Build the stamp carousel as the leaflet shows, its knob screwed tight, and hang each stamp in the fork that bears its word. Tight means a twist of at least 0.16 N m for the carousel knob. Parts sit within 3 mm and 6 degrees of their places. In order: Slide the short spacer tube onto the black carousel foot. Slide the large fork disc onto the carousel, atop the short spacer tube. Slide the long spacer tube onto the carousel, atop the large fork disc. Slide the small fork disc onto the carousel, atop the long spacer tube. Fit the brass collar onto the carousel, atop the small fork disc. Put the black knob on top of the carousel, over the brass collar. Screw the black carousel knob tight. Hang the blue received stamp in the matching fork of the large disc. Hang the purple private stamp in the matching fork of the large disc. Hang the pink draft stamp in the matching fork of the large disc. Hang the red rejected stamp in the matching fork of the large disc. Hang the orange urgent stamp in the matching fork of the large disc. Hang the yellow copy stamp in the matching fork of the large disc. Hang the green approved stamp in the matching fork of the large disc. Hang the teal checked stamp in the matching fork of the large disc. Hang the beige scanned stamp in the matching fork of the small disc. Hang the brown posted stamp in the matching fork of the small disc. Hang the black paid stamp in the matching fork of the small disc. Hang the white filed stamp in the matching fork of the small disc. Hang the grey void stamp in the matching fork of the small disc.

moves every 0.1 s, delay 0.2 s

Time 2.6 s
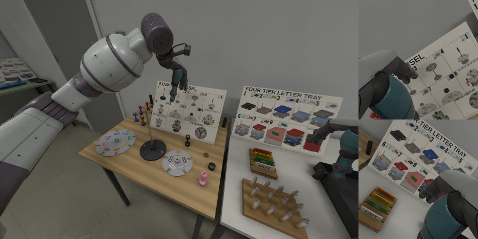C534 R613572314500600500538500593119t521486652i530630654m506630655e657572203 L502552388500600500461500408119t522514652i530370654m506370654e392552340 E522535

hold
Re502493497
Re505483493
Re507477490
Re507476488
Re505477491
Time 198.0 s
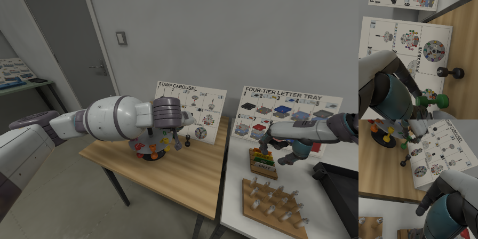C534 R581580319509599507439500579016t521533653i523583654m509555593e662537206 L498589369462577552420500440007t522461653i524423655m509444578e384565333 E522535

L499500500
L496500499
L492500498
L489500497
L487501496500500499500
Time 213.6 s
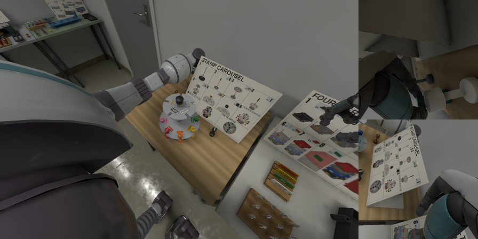C556 R614575296511599503472500596016t521533653i523583654m509555593e643561167 L579637413586550508490500600006t521461653i524424654m509446589e451602361 E544557

L500488502m500500496
L499475504500502500500m500500496
L498465505500503500500e500483511
L496454508500504500500m500500496e501478513
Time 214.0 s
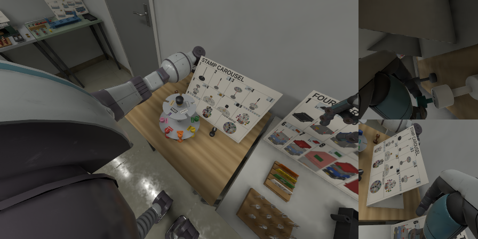C556 R614575296510599503472500596016t521533653i523583654m509555593e643561167 L579633413586550508490500600006t520461653i524424654m509445584e450601361 E544557

L494448510500505500500e504476514
L494445510500505500500e507475514
L494446508500506500500t505474491m500499498e507474513
L492446507500506500500e507473513
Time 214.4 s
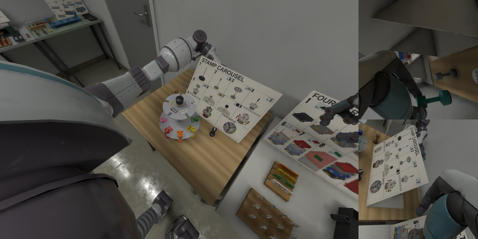C556 R615575296511599503472500596016t521533653i523583654m509555593e643561167 L577612417587550503497500600006t520461653i524424654m509445580e451592366 E544557

L489446505500506500500e506474512
L487446502500507500500e505475511
L484448497500507500500e501478510
L479453490500507500500e493483507
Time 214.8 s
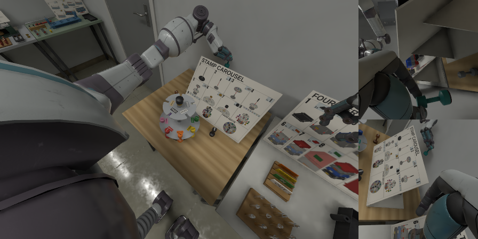C556 R615575296511599503472500596016t521533653i523583654m509555593e643561167 L573589419587550495505500600007t521461653i524424654m509444578e453582372 E544557

L474457483499508500500e485486505
L469465474499508500500
L466475468500508500500
L464485464500508500500
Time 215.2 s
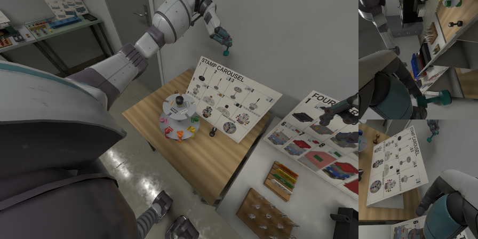C556 R615575296510599503472500596016t521533653i523583654m509555593e643561167 L563569414585550486516500599007t521461653i524424654m509444578e450573375 E544557

L462494463499509500500e462506493
L462505463499510500500e461507491
L464515464499510500500e463509489
L470528467498510500500e468512487
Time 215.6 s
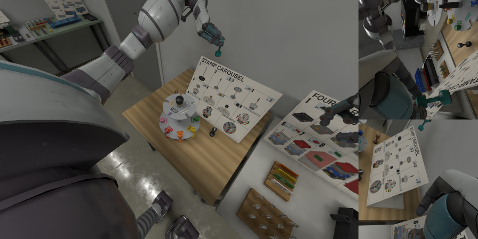C556 R614575296510599503472500596016t521533653i523583654m509555593e643561167 L546563398583551477527499596007t521461653i524424654m509444578e434574373 E544557

L477538471498510500500e474514487
L483545474499509500500e479515487
L487549475499508500500e483517487
L490550476499508500500e486516487
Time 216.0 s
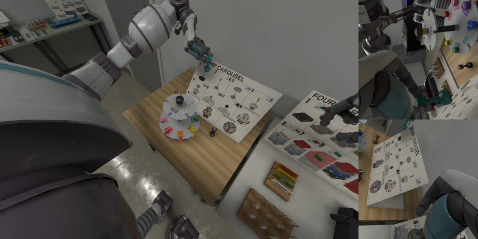C556 R615575296510599503472500596016t521533653i523583654m509555593e643561167 L534576384580550466539500592007t521461653i524424654m509444578e420579368 E544557

L491550477500507500500
L492549477500506501500
L492549477500506501500t506474491i504524491
L492546478500505501500e491512489
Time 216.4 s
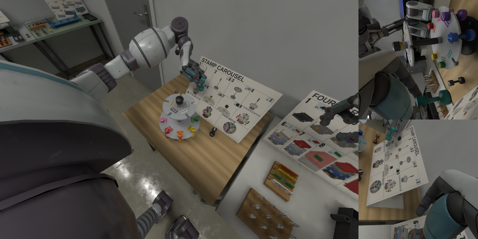C556 R615575296510599503472500596016t521533653i523583654m509555593e643561167 L529597373576549458548499588007t521461653i524424654m509444578e412586362 E544557

L492541479500505500500e490509490
L492531482500504500500
L492522485
L494513490501501501500
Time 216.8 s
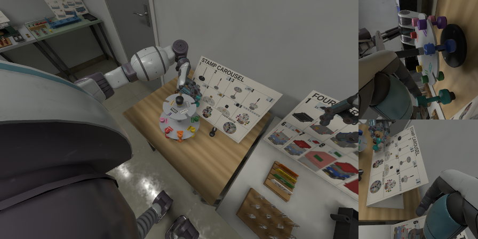C556 R615575296510599503472500596016t521533653i523583654m509555593e643561167 L526616363573549452555500584007t522461653i524424654m509444578e408592357 E544557

L496506494
L498502497
hold
hold
